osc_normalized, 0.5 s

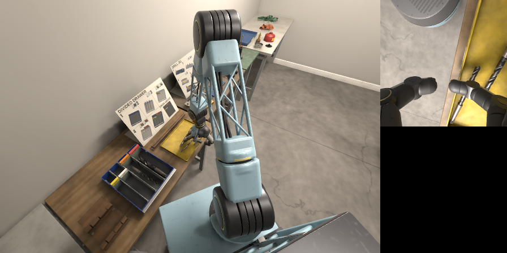R 528 -118 39, -15 -12 -98, 72 67 -19, 18, tips 0 -23 157, 30 125 157, 0 19 159, -30 125 157. Camera 11 176 942, 59 -23 -78, -36 -93 0

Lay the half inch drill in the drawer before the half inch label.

[0.031, 0.027, 0.001, 0.000, 0.000, 0.000, 0.73, 0.000, 0.000, 0.000, 0.000, 0.000, 0.000, 0.000, 0.000, 0.000, 0.000, -0.003, 0.008]
